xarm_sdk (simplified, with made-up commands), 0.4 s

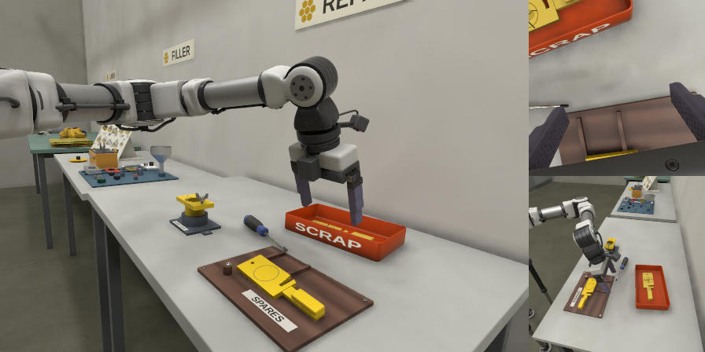R 724 -204 128, 35 -4 -94, -18 -98 -3, 102. Base. Camera 237 -450 285, 76 62 -19, 64 -77 4
arm.set_servo_cartesian([723.9, -204.4, 127.9, -178.1, -20.2, -11.2])
arm.set_gripper_position(791)
base.move(0.0, 0.0, 0.0)

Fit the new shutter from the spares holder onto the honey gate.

arm.set_servo_cartesian([628.7, -205.6, 123.5, -179.0, -12.9, -13.7])
base.move(-0.1, 0.1, 0.0)
